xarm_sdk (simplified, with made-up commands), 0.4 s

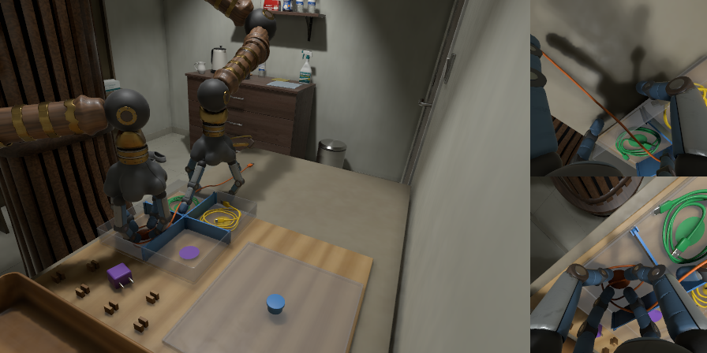R 456 -174 30, 0 0 -100, 99 15 0, 33, tips 0 -26 179, 27 0 179, 0 26 179, -25 1 179. L 485 69 25, 0 0 -100, 100 3 0, 90, tips 0 55 179, 146 0 157, 0 -55 179, -145 0 159. Base. Camera 950 -590 483, -37 81 -45, 89 44 7
right.set_servo_cartesian([456.2, -174.1, 29.9, -179.9, -0.1, 98.6])
right.set_gripper_position(142)
right.move_thumb(0.0, -26.1, 178.7)
right.move_index(26.7, 0.2, 178.8)
right.move_middle(-0.2, 26.1, 178.5)
right.move_ring(-25.4, 0.6, 178.7)
left.set_servo_cartesian([485.5, 69.3, 25.1, -179.9, 0.3, 91.9])
left.set_gripper_position(390)
left.move_thumb(0.0, 54.5, 178.6)
left.move_index(145.9, -0.3, 157.4)
left.move_middle(-0.1, -54.7, 178.6)
left.move_ring(-144.8, 0.1, 158.7)
base.move(0.0, 0.0, 0.0)

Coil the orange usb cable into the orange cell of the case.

right.set_servo_cartesian([457.0, -173.9, 27.9, -180.0, 0.6, 47.7])
right.set_gripper_position(157)
right.move_thumb(0.0, -28.9, 180.6)
right.move_index(27.9, 0.6, 180.7)
right.move_middle(-1.3, 27.2, 179.6)
right.move_ring(-26.6, -0.3, 178.9)
left.set_servo_cartesian([485.5, 69.5, 24.9, -179.9, 0.2, 91.9])
left.move_thumb(0.0, 54.7, 178.6)
left.move_index(145.9, -0.3, 157.3)
left.move_middle(-0.1, -54.8, 178.4)
left.move_ring(-147.8, 0.1, 155.7)
